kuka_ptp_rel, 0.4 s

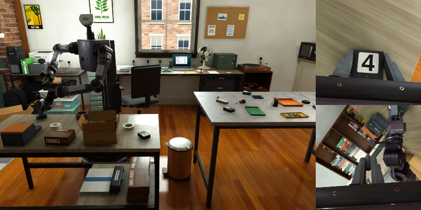R joints 64 84 -101 132 10 -4 -160, 462 -128 252, 66 68 -32, -67 34 -65, 9. L joints 32 20 -55 79 -21 -46 -122, 599 14 27, 58 -23 -79, -37 -93 0, 54. Torso joints 746. Base. Camera 1158 1778 710, -70 -63 -34, -67 74 1

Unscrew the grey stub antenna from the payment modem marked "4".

R: PTP_REL {A1 0.03, A2 -0.07, A3 0.02, A4 -0.07, A5 -0.04, A6 -0.01, A7 0.06}
R: GRIP(0.0)
L: PTP_REL {A1 0.09, A2 -0.16, A3 -0.88, A4 -1.22, A5 1.14, A6 1.02, A7 -0.43}
L: GRIP(44.5)
